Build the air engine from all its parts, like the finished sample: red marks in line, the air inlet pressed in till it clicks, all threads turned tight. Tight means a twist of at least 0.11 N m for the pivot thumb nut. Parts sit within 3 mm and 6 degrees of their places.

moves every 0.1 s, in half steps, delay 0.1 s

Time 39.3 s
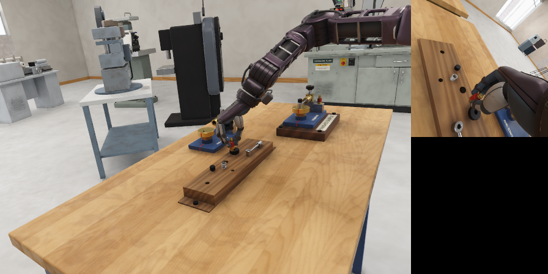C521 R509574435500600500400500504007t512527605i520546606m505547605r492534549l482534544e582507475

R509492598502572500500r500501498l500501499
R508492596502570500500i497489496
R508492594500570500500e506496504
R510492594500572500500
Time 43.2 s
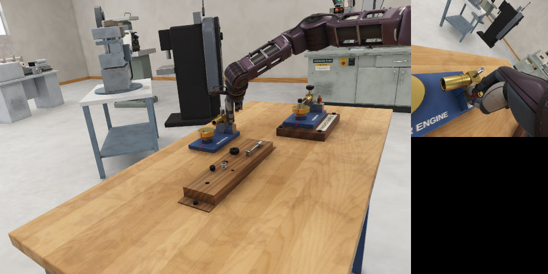C521 R513577493498600504493496600004t516530604i520548606m504546604r492536547l482535543e579509472

Ri493470482
hold
hold
R498506498t502538476i493471483m499486491
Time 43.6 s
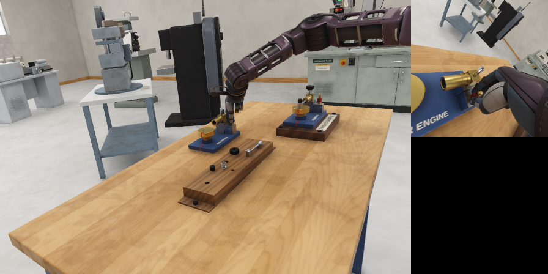C521 R513577493498600504493496600004t516530604i521548606m505544604r492536547l482535543e579509472

R498500498
R500496498
R500492500m500485490
hold
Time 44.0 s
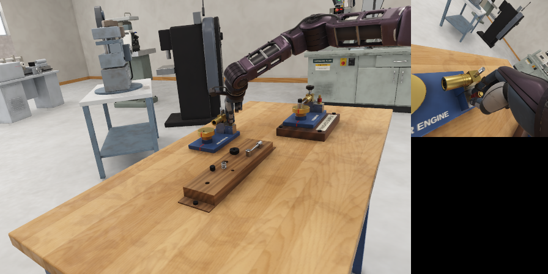C521 R513577493498600503493496600004t514530603i520548606m504544604r492536547l482535543e579509472

hold
R500494498t501529485i495478488m500488492
R500496498t500511496i498492497m500496497
Rt500499500i500501500m500501500
R500492500t500497500i500503500m499503500
R500476498t500496499i500504499m499505500
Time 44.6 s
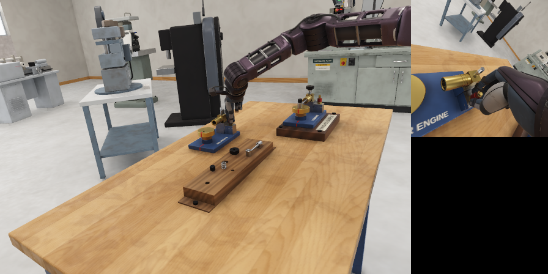C521 R513577493499600503493497600008t515527604i521550606m504545605r492536547l482535543e579509472

R500456498t499485500i499516499m500519500r500498502l501498502
R502430494t498485500i499519498r500499502l501498503e510456504
R502414488500498500500t498491501i499512499m501512500r500498505l500500504e510436500
R497418460500490500500t499499500i500502500m501503500r500500504l500499503e504436494
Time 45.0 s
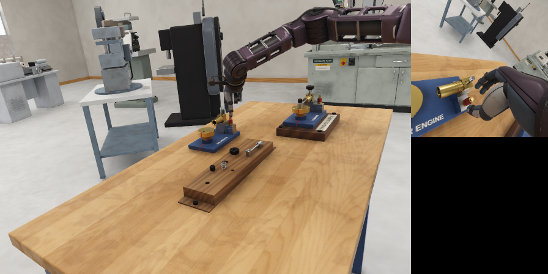C521 R513567493498600503493497600038t513514604i520566605m504563605r492535549l482533545e580505473

R490438430500484500500i500497500m501500500r500499503l500500502e498446486
R486474404500478498500t500501500i500497500r500500502l500500501e485458476
R485506396498476498500l500500501e477474473
R485522392498474498500r500500502l501499502e471490471
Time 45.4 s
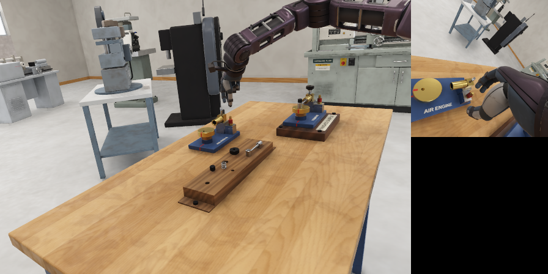C521 R511557478498600503481497598037t513514604i520565605m505564605r492534553l482533548e580493471

R485526392498474498500e467502469
R485526392498474498500e467504467
R485526392498474500500r500500501
R485526392498474500500
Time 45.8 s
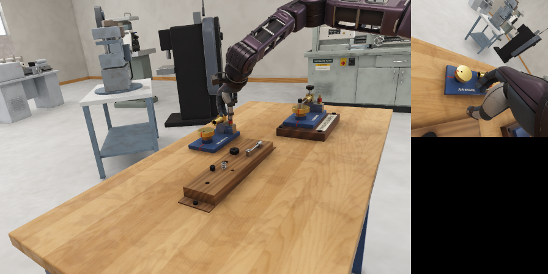C521 R508563456499600502463498593037t513514604i520564605m505564605r492534555l483532550e573492464

R485526392498474498500
R485528392498474498500e463512451
R485528392498474500500e463510445
R485526398498476500500
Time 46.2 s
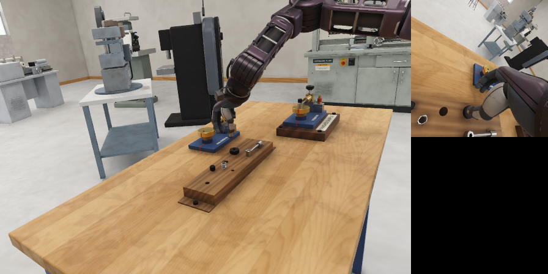C521 R505569435500600501447499585037t513514604i520564605m505564605r492534555l483532550e566494455

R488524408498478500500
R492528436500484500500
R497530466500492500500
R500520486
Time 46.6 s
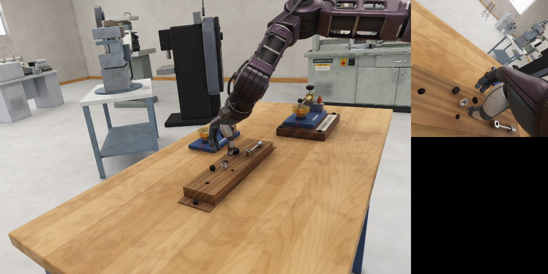C521 R503574419500600500436500577037t513514604i520564605m505564605r492534555l483532550e560498445

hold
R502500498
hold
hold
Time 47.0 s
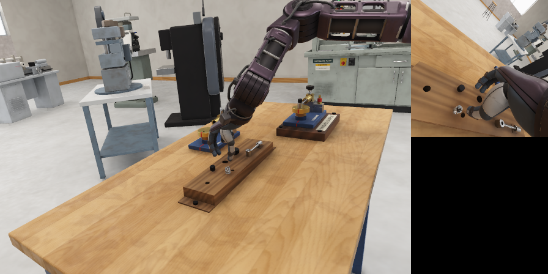C521 R502576418500600500435500576037t513514604i520564605m505564605r492534555l483532550e559500443

R504498490500486500500
R506498482500470500500
R509498472500454502500e508486514
R511500468500446502500
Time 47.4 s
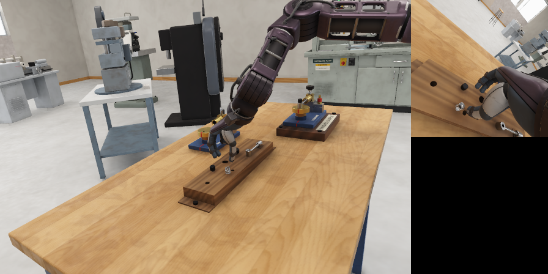C521 R503576416500600500426500567037t513514604i520564605m505564605r492534555l483532550e560500445

R509500472500452500500e511500522
R507500480500464500500e511514526
R504498488500480500500e506516518
Re502506506
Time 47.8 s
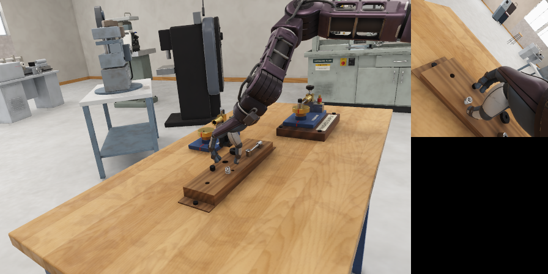C521 R504577411500600500409500541037t513514604i520564605m505564605r492534555l483532550e562499449

hold
hold
hold
R502510498t500505500i500496500m500496500
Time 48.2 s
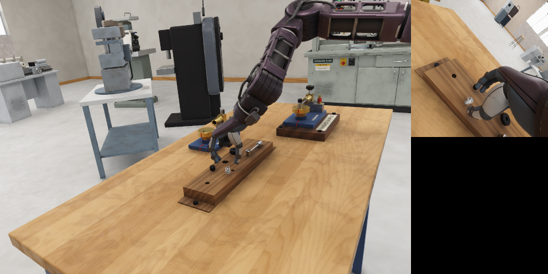C521 R504576411500600500408500540037t513514604i520564605m505564605r492534555l483532550e562500449

R502522498
R502526498i500496500m500496500
R502522498t500504500i500497500m500496500
R502518498i500496500m500496500
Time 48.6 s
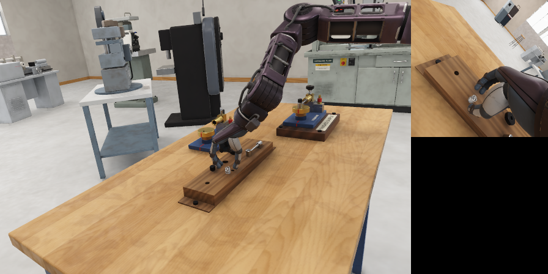C521 R504580411500600500408500540028t513519604i520560605m505560605r492534555l483532550e561502449

R502512498t500504500m500496500
R502506498t500504500i500497500m500496500
Rt500504500i500497500m500496500
Rt500504500i500497500m500496500
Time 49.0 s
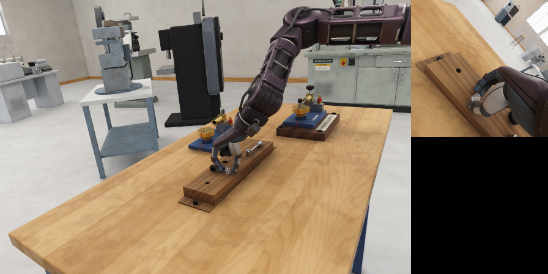C521 R505583411500600500408500540019t513523604i520556605m505554605r492534555l483532550e561504449

Rt500504500i500497500m500496500
Rt500504500i500497500m500496500
Rt500504500i500497500m500496500
Rt500504500i500497500m500496500
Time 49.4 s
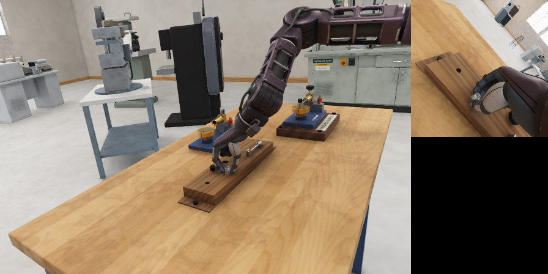C521 R505583411500600500408500540011t513528604i520552605m505550605r492534555l483532550e561504449

Rt499500500i500496500m501500500
Rt499501500i500500501m501500500
R502496498t500506498i500499500m500498499r500500499l500501500
R502480500t501507498i500500499m499497499r500500498l500501499
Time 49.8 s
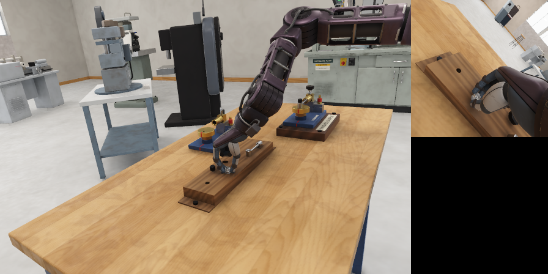C521 R505583411500600500408500540009t512528605i520551606m506549606r492534555l483532550e561504449

R500464510i500498499m499495499r500500497l500500498
R501460540500502500500i499497499l500500498
R504466572502504500500r500500498l500500498
R504470594500506500500t500505499i499497499m500497498r500500498
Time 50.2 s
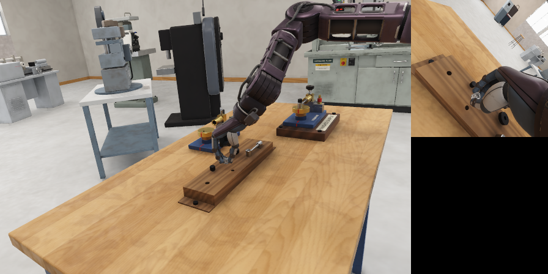C521 R504577416500600500409500541007t514530604i520551605m505547606r492534552l482533548e563501452

R505474602500506500500
R505474604500506500500t500506498r499501499l500501499
R505476604502506500500r499501499
R503474604502506500500l500501499
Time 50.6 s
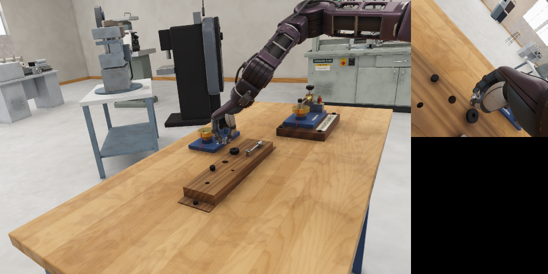C521 R505572437500600500411500545006t514530604i520551605m505547605r492534551l482534546e573499465

R505474602500506500500r500501499
R505474604500506500500e549512543
R505476604502506500500
R505476606502508500500
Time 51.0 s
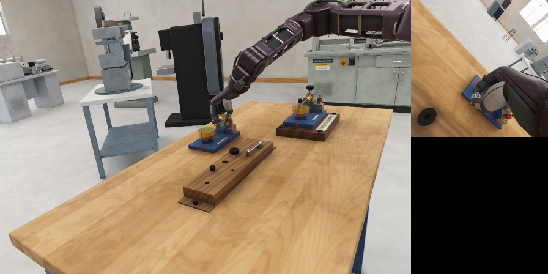C521 R505567459500600500413500549006t514530604i520551605m505547605r491535550l482534546e582499474

R503474602500506502500
R503474602500506502500
R505474602502506500500
R505476598502506500500e514498508
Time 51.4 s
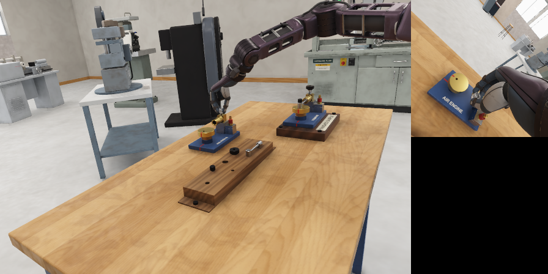C521 R505562481500600500415500553006t514530604i520551605m505547605r492535550l482534545e590501480

R502482588500506500500e504498502
R502498562
R503514534
R502514512
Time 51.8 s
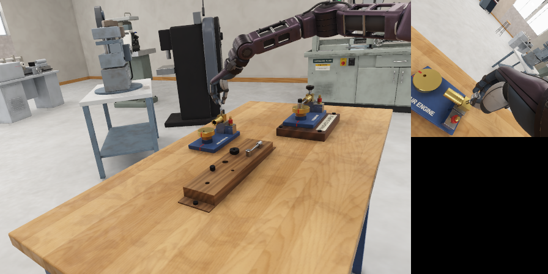C521 R505560497500600499417500555006t514530604i520551605m505547605r492535550l482534545e591501481

R502506502502502502500t499505499i500496499
hold
hold
hold
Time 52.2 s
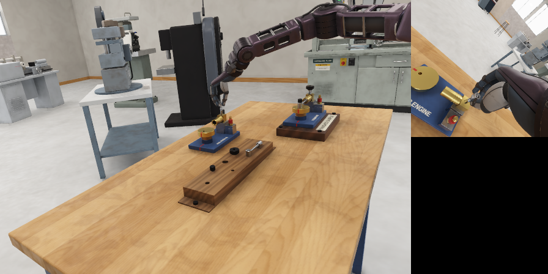C521 R505562498499600500417499556007t513529605i520550605m505547605r491535550l482534545e591502481

hold
R502500498500500498500
R502504498
R502508496
R502508496
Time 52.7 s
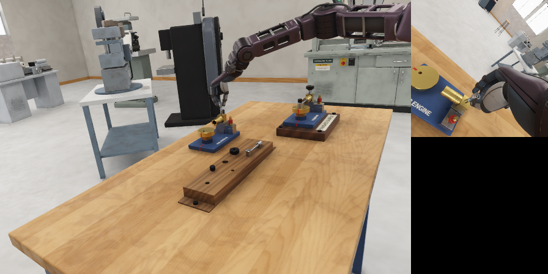C521 R505562498500600500417500556007t513529605i520550605m505547605r491535550l482534545e591503480

R502510498
R502510498
R502508498
R502508498
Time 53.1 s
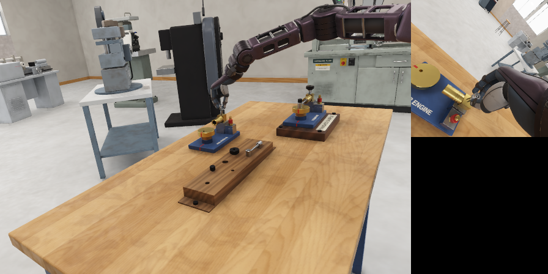C521 R505565498500600500417500556007t513529605i520550605m505547605r492535550l482534545e590504480

R502508498
R502508498
R502508498t500507498m500498499
R502508498
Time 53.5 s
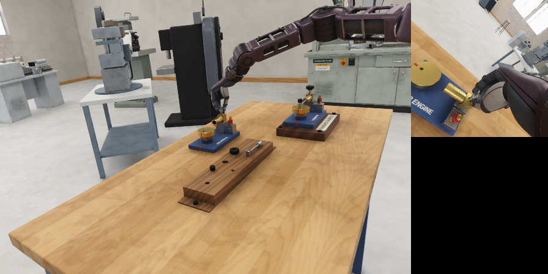C521 R505566498500600500417500556007t513529605i520550605m505547605r492535550l482534545e590504480

R502508496
R502508496
R502508498
R502506498
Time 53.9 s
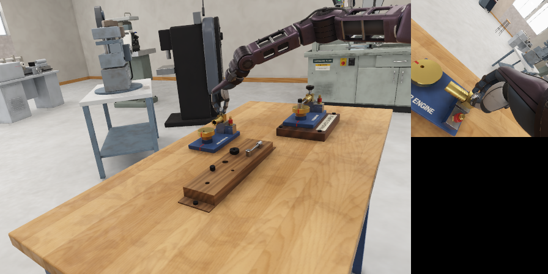C521 R505569498500600500417500556006t513530605i520550605m505547605r492535550l482534545e590505480

hold
hold
hold
Rt500503499i499498499m500499499
R500496498t500501500i500499500m500499500
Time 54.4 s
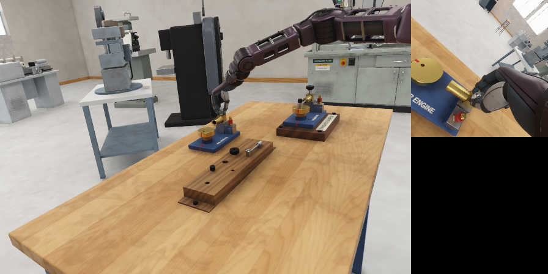C521 R505570498500600500417500556006t513530605i520550605m505547605r492535550l482534545e590506480

Rt500498500i500502500m500502500
Rt500496500i500504500m500504500
Rt500489500i500511500m500512500r500500501l500500501
R502494498t500479500i500521500m500523500
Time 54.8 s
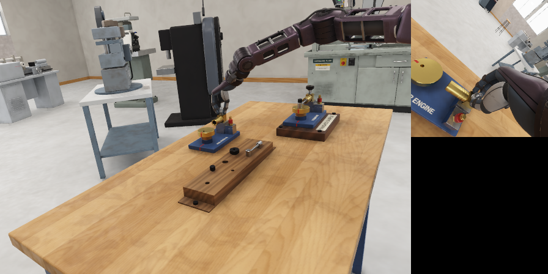C521 R505569498500600500417500556011t513527605i520552605m505549605r492535550l482534545e590506480

R502480496500498500500i500516500m500519500r500500502l500500501
R504468488500496500500l500500501
R507474460500488500500r500500502l500500501
R508488430500480500500t500499500l500500501
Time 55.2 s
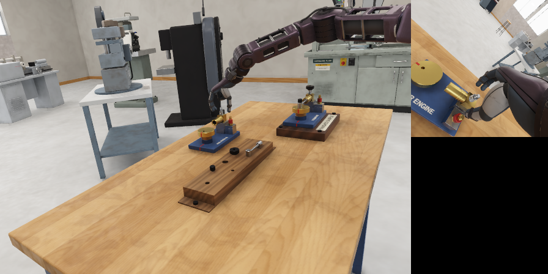C521 R505566497500600500416500555050t513508605i520571605m505571605r492535552l481534547e590505481

R510500410500474500500r500500502l500500501e512490506
R509506400500470500500l500500501e504490502
R509510396500468500500e502492500
R509510398498470500500r500499501
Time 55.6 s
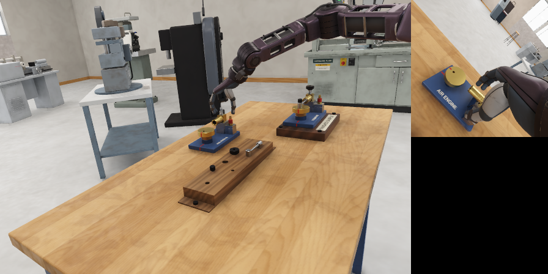C521 R507566481500600501408500540052t513507605i520571605m505572605r492535554l481534548e593502482

R509510398498470500500
R511512398500470500500
R509512398500468500500r500499501l501499502
R509512400498470498500e478498487
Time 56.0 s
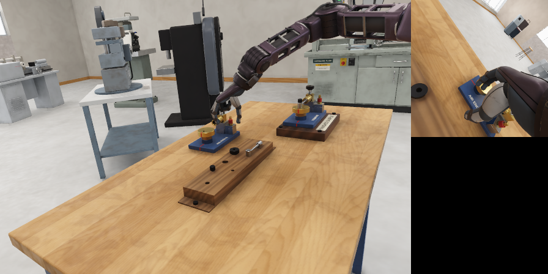C521 R509568461500600500402500519052t513507605i520571605m505572605r492534555l481534548e591502481

R510518408498472498500l501499501e472500483
R508526420500476500500
R507532448500484500500
R503530476
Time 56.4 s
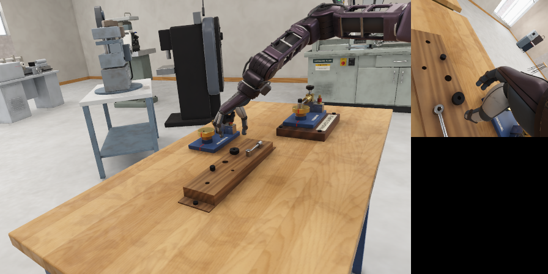C521 R511572442501600500400501499052t513507605i520571605m505572605r492533556l482533550e586503478

R502520494
hold
hold
R502498498
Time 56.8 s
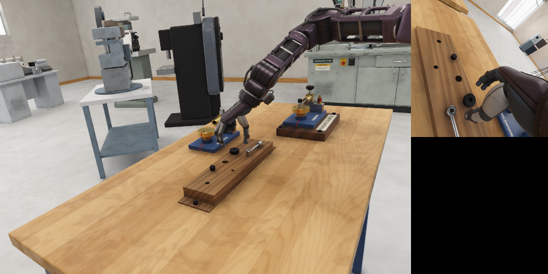C521 R511576439501600500400501497052t513507605i520571605m505572605r492533556l482533550e585505477

hold
R502504498t500504500i500495500m500495500
R500516498500500502500
R500524498i500495500m500495500
R500524498t500504500i500495500m501495500
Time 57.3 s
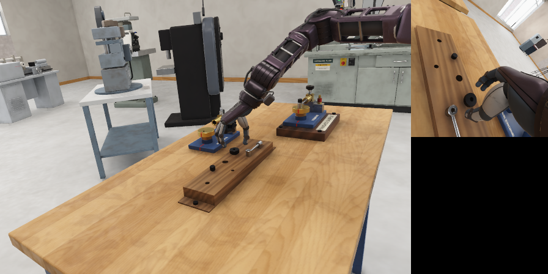C521 R511578439500600500400500497046t513509605i520567605m505568605r492533556l482533550e584506477

R502518498i500495500m501495500
R500514498t500504500i500495500m500495500
R500510498t500504500i500495500m500495500
Rt500504500i500495500m500495500
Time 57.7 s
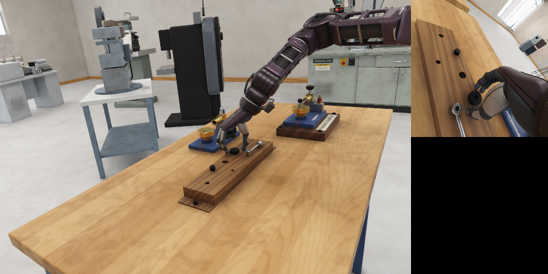C521 R511582439500600500400500497036t513513605i520562605m506562605r492533556l482533550e584509476

Rt500505500i500495500m500495500
Rt500505500i500495500m500495500
Rt500506500i500495500m500495500
Rt500503500i500497500m500495500
